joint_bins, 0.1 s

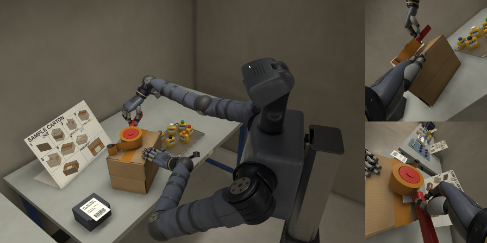R joints 71 27 -24 35 71 -82 -66, 720 -321 258, 10 7 -99, 54 84 11, 0, tips 41 43 121, 19 63 128, 3 44 121, -12 52 119, -27 56 109. L joints 53 5 -88 95 -7 -65 75, 513 -169 136, 40 -20 -89, -80 40 -45, 30, tips 56 -104 74, 27 -143 97, 5 -154 102, -18 -145 97, -40 -123 85. Torso joints 726. Base. Camera 44 827 1088, 28 -79 -54, -95 -32 -2

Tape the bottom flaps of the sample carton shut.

135 124 131 102 132 129 111 0 128 128 128 128 128 128 128 128 128 128 128 128 128 128 128 128 128 128 128 128 128 128 70 128 128 128 128 128 128 128 128 128 128 128 128 128 127 128 128 128 128 128
